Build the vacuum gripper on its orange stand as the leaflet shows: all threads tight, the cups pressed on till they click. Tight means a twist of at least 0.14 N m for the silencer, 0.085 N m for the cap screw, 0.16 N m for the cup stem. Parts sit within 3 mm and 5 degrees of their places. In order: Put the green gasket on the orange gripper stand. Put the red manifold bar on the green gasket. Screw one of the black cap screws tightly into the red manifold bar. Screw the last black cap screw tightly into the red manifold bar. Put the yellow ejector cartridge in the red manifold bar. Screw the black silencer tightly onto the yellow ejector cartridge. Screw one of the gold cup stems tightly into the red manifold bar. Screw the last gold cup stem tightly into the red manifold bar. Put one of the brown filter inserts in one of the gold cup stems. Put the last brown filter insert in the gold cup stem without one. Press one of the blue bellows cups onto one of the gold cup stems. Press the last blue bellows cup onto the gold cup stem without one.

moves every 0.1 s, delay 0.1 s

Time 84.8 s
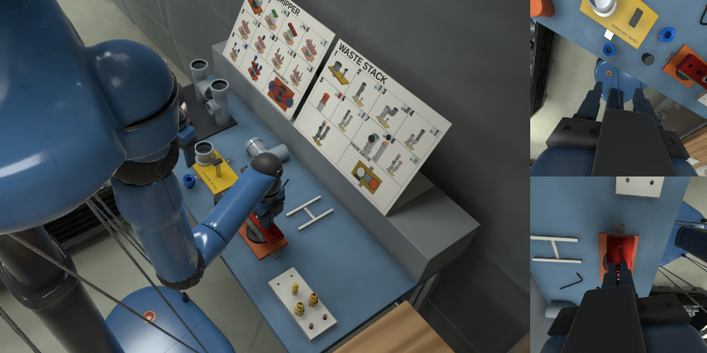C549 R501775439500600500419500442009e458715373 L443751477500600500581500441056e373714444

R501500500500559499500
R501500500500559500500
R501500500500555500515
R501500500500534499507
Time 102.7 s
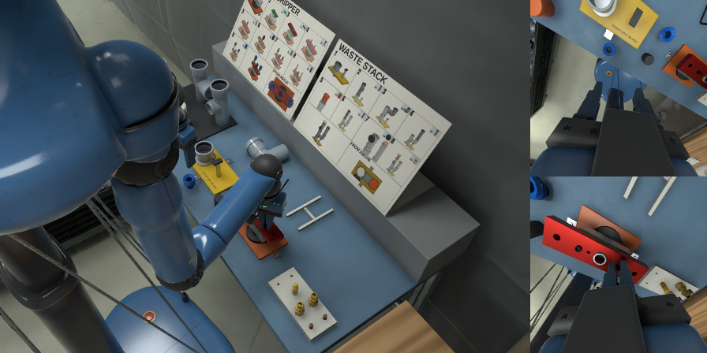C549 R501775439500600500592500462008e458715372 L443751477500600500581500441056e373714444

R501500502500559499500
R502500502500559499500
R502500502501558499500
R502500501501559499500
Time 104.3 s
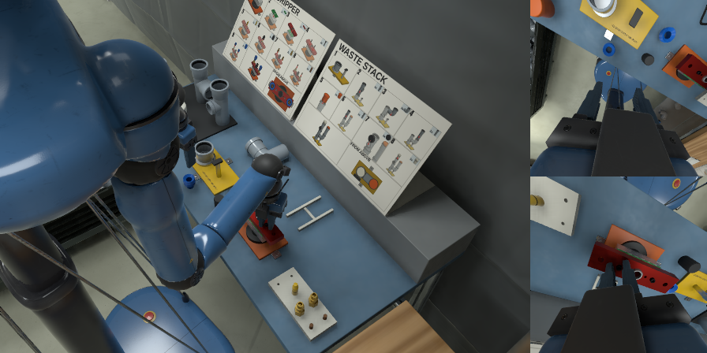C549 R502776439500600500406500535016e458715373 L443751478500600500581500441056e373714444

hold
hold
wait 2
R499500500500475500500
R499500500500451500500
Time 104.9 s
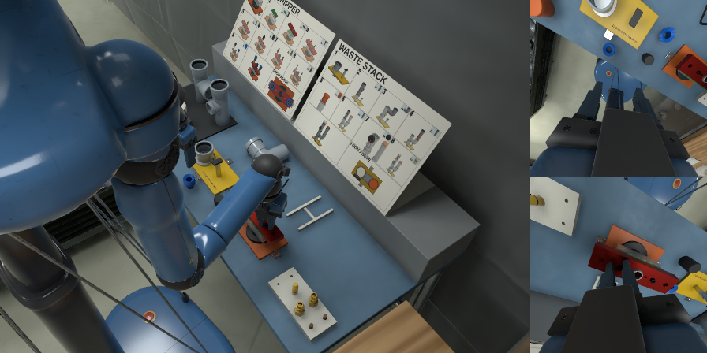C549 R502776439500600500405500530016e458715373 L443751478500600500581500441056e373714444

R500499500500443500500
R500499500500442500500
R500500500500442500500
R500500500500442500500
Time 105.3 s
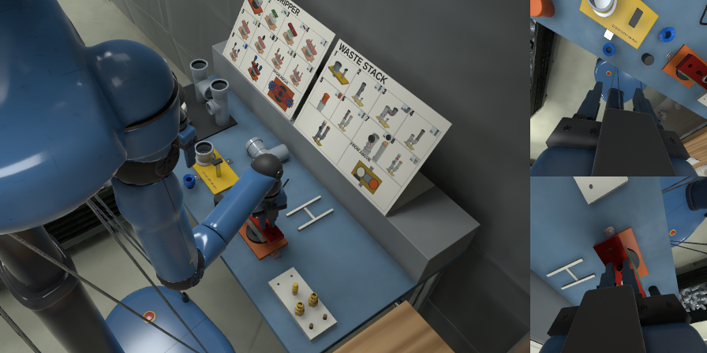C549 R502775439500600500415500447016e458715373 L443751477500600500581500441056e373714444

R500500500500442500500
R500500500500441500500
R500500500500441500500
R500500500500442500500
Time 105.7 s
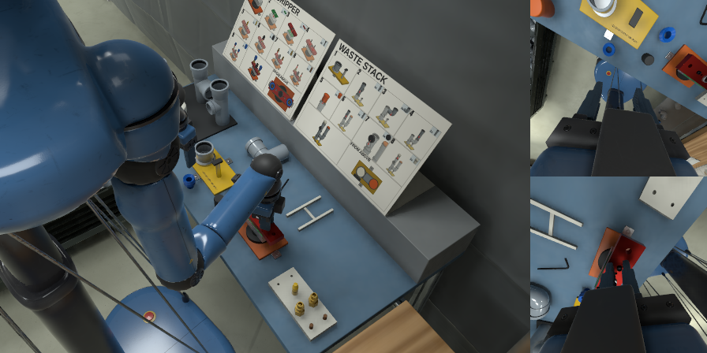C549 R502776439500600500489500401016e458715372 L443751477500600500581500441056e373714444

R500499500500442500500
R500499500500442500500
R500500500500442500500
R500500500500442500500
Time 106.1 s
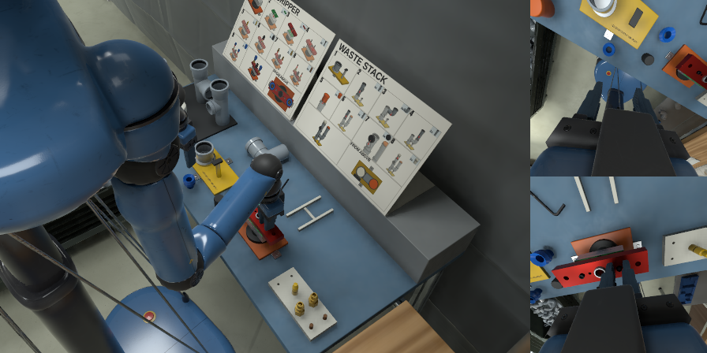C549 R502775439500600500561500421016e458715372 L443751477500600500581500441056e373714444

R500500500499442500500
R500500500499442500500
R500500500500441500500
R500499500500441500500
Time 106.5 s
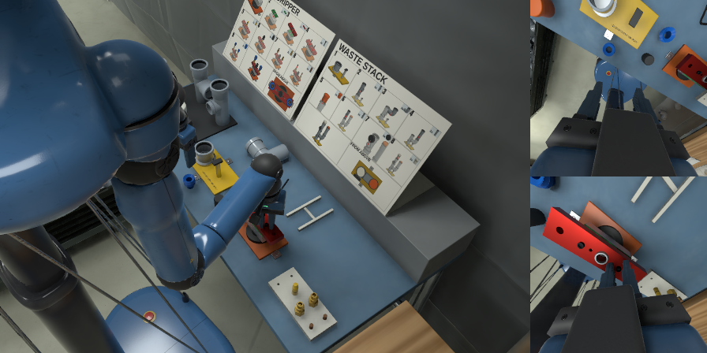C549 R502776439500600500600500497016e458715373 L443751477500600500581500441056e373714444

R500499499500442500500
R500500500500442500491
R500500500500442500500
R500500500500446500484
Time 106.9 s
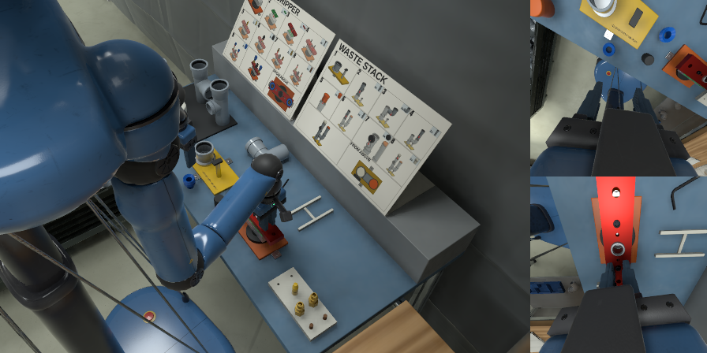C549 R502776439500600500565500576016e458715373 L443751477500600500581500441056e373714444

R500500500500466500500
hold
hold
R500500501500504500500
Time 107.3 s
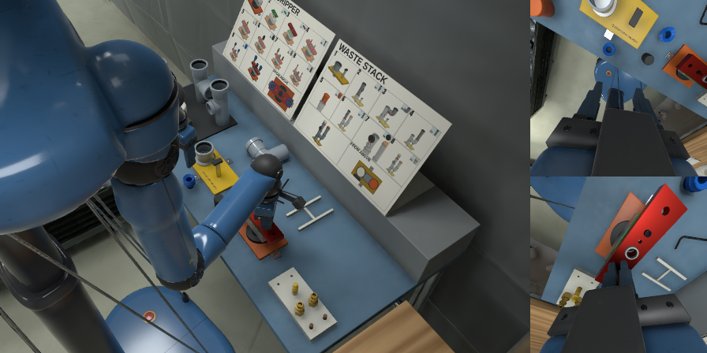C549 R502776439500600500518500598009e458715373 L443751477500600500581500441056e373714444

R500500501500525500500
R500500501500547500500
R500500501500557500500
R500500501500559500500
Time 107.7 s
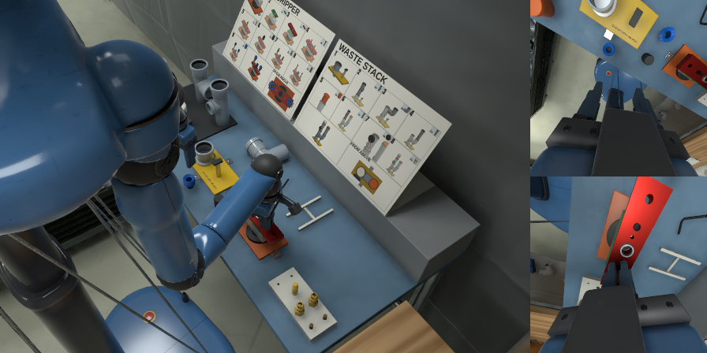C549 R502776439500600500552500586009e458715373 L443751477500600500581500441056e373714444

R501500501500559500500
R501500501500559499500
R501500501500559499500
R501500501501559499500
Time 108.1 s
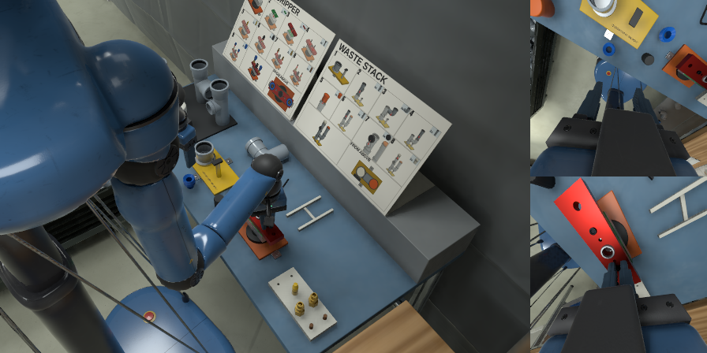C549 R502776439500600499599500514009e458715373 L443751477500600500581500441056e373714444

R501500501501560500500
R501500501500560500500
R501500501500559500500
R501500501500559499500
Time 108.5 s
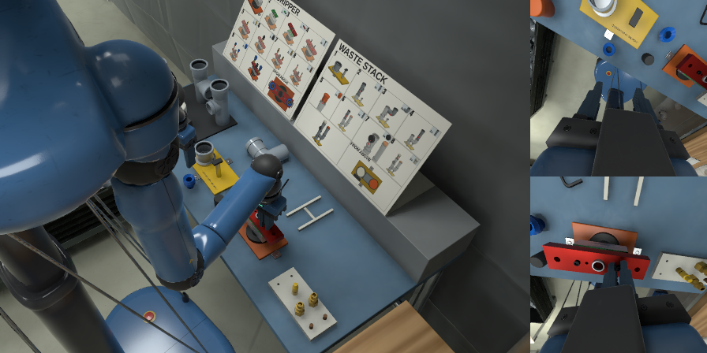C549 R502776439500600500573500432009e458715373 L443751477500600500581500441056e373714444

R501500501500559499500
R501500501500559499500
R501500501501560499500
R501499501501559499500
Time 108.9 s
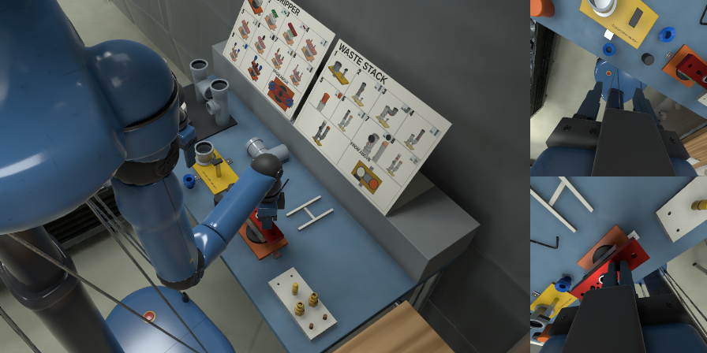C549 R502776439500600499494499400009e458715373 L443751477500600500581500441056e373714444

R500499501501559500500
R500499501500559500500
R501500501500559500500
R501500501500559500500
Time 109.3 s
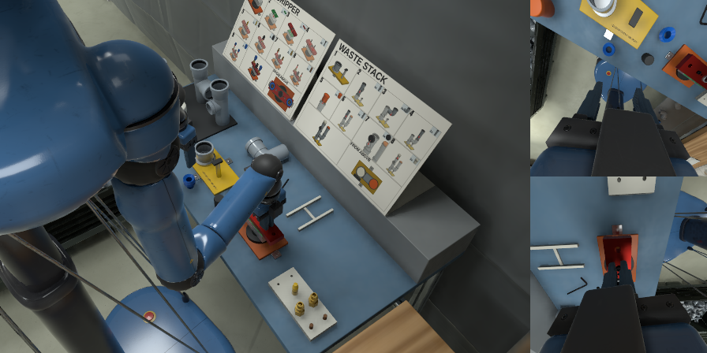C549 R502776439500600499419499442009e458715373 L443751477500600500581500441056e373715444

R501500501500559499500
R501500500500555499500
R501500500500534499500
R500500500500512500500
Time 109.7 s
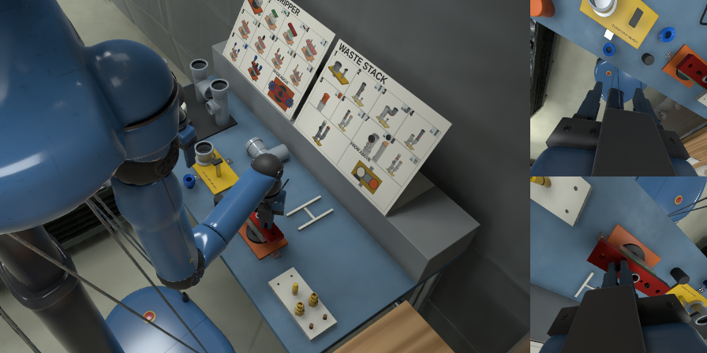C549 R502776439500600500403500525008e458715373 L443751478500600500581500441056e373714444

hold
hold
R500500500500500500514
R500500500500500500508
hold
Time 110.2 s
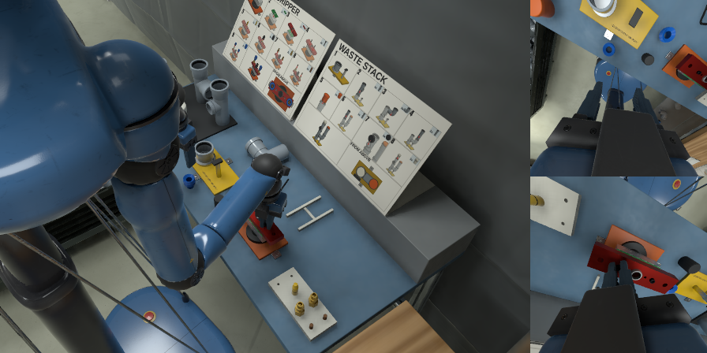C549 R502776439500600500406500535008e458715373 L443751477500600500581500441056e373714444

hold
hold
hold
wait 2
R500493499500500500508
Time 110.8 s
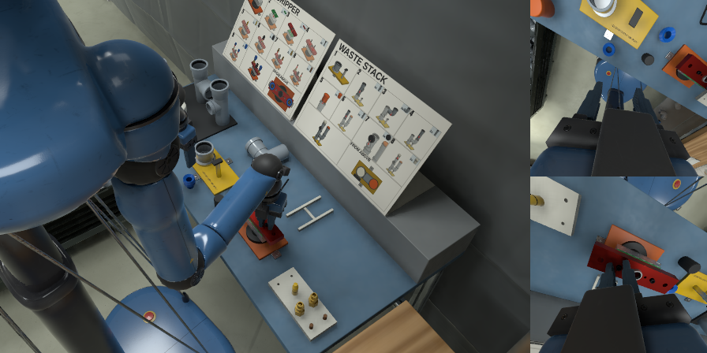C549 R502776439500600500406500535016e458715373 L443751477500600500581500441056e373714444

R501487498500497500500
R504488492500485500500
R507492485500472500500
R510496476500462500500
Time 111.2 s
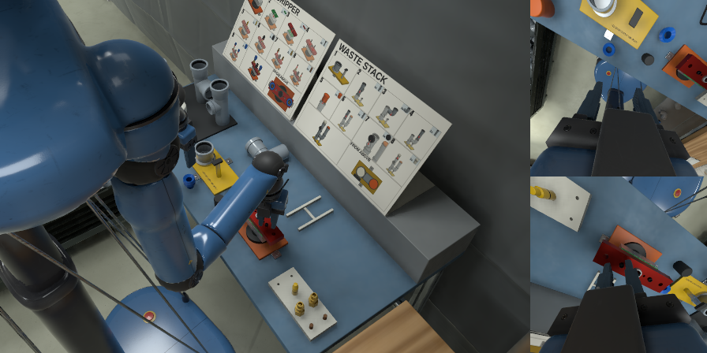C549 R503771437500600500402500519024e457715372 L443751478500600500581500441056e373714444

R513498468500456500500
R515500464500455500500
R517500463500455500500
R517500462500455500500
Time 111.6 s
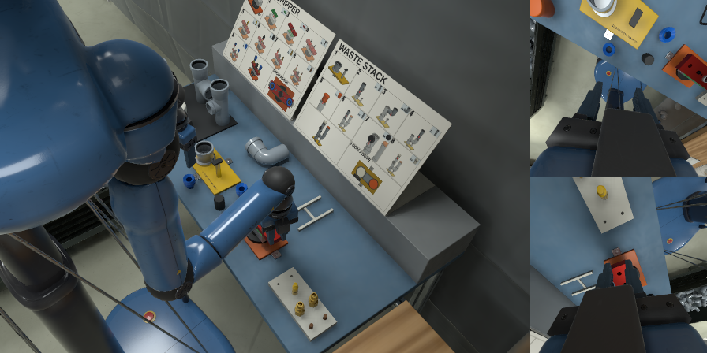C549 R509771423500600500410500456024e453715367 L443751477500600500581500441056e373714444

R516502462499455499500
R516505463499455499500
R515512465499454500500
R514518469500455500500
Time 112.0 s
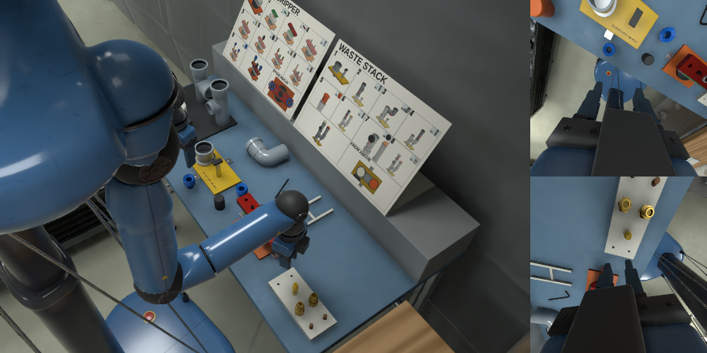C549 R517773405500600500467500406024e448714365 L443751477500600500581500441056e373714444

R510518477500464500500
R507514486499474499500
R504507494499486499500
hold
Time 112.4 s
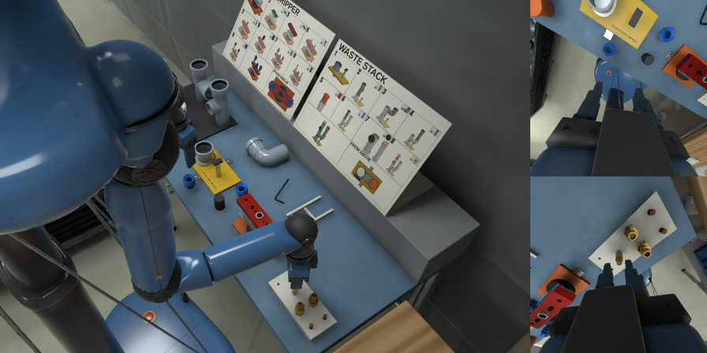C549 R520779398500600500506500400024e447714366 L443751477500600500581500441056e373714444

R500500500
R500500500500500500500
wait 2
R500505500
R499511500
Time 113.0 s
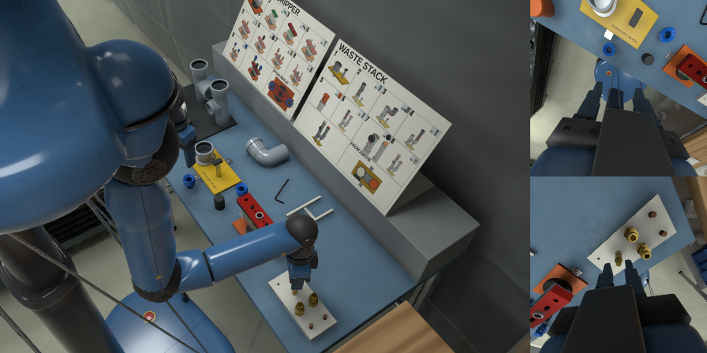C549 R521780398500600500507500400024e447714366 L443751477500600500581500441056e373714444

R499513500
R500511500
R500507500
hold
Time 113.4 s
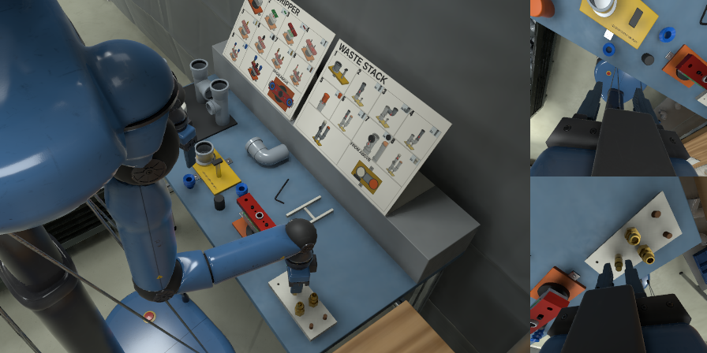C549 R520784398500600500507500400024e448714367 L443751477500600500581500441056e373714444

hold
R500499500500500500476
hold
hold
hold
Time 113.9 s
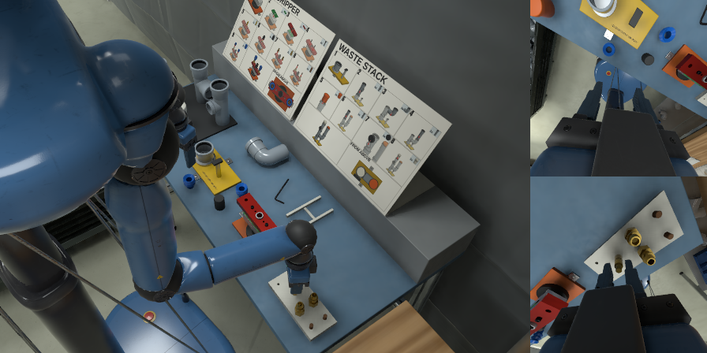C549 R520785398500600500507500400023e448714367 L443751477500600500581500441056e373714444

hold
hold
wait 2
R500495500
R500487500
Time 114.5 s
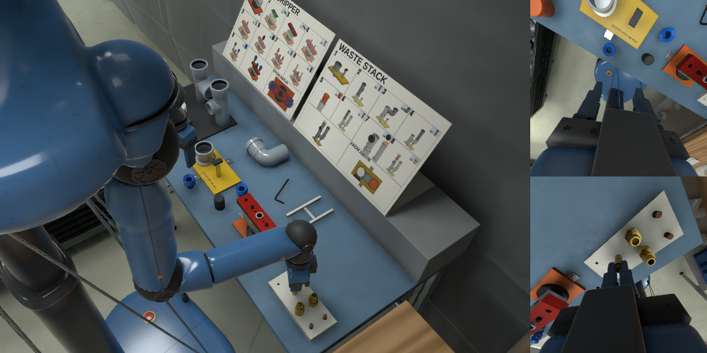C549 R520785398500600500507500400009e448714367 L443751477500600500581500441056e373714444

R498477503
R496469507
R493464515
R489462523
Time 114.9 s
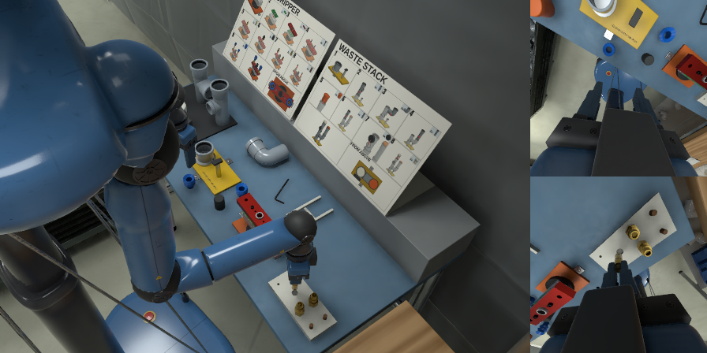C549 R520776399500600500507500400009e447714366 L443751477500600500581500441056e373714444

R486466530
R483473536
R482483539
R482492539
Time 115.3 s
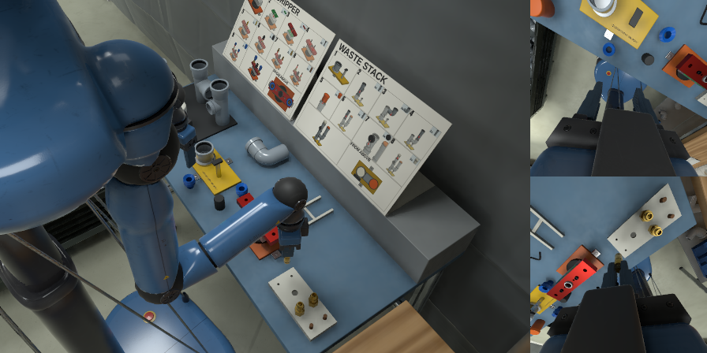C549 R513760414501600500507499400009e451715366 L443751477500600500581500441056e373714444

R482498539
R481500539
R481500539
R482500538
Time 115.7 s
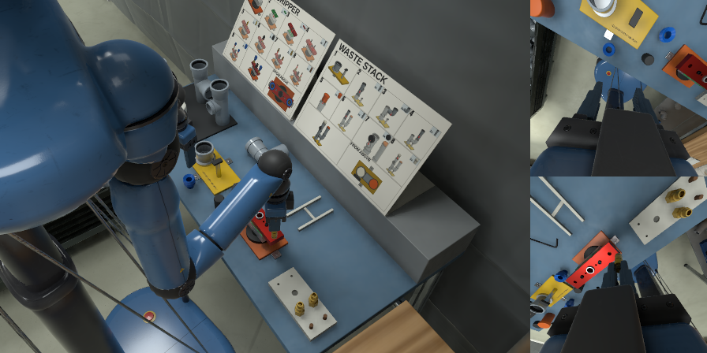C549 R504759431500600499507499400009e456715370 L443751477500600500581500441056e373714444

R484501535
R487502529
R491504519
R494506511
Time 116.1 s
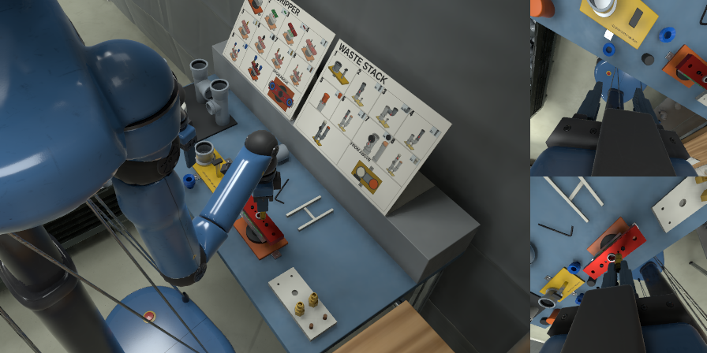C549 R498759445500600500507500400009e460715376 L443751478500600500581500441056e373714444

R497504505
R499501502
hold
hold
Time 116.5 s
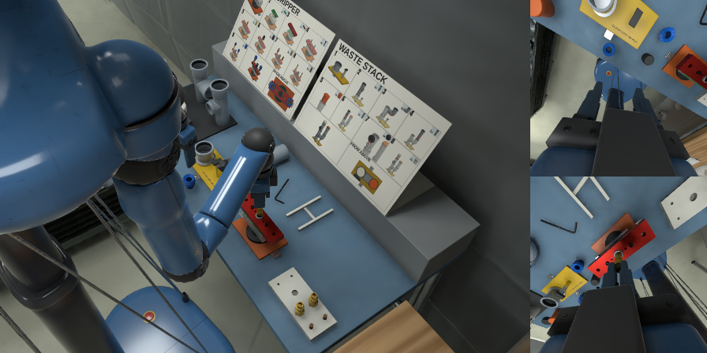C549 R497761447500600500507500400009e460715377 L443751477500600500581500441056e373714444

hold
R500502500
R499505500
R499508500
R500510500
